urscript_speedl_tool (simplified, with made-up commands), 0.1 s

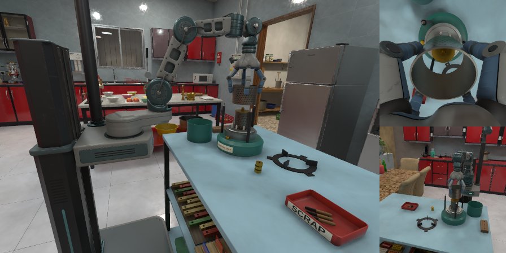R 261 75 858, 0 100 0, 99 0 -17, 108, tips 0 -62 157, 63 0 158, 0 65 158, -63 0 158. Base. Camera 374, 1 29 96, 100 -2 0

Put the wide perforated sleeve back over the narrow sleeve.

speedl(in_tool([0.003, 0.004, 0.126, 0.00, 0.00, 0.00]), a=5)
rq_move(108)
set_thumb([0.000, 0.000, 0.000])
set_index([0.000, 0.000, 0.000])
set_middle([0.000, 0.000, 0.000])
set_ring([0.000, 0.000, 0.000])
set_base([0.000, 0.000, 0.00])
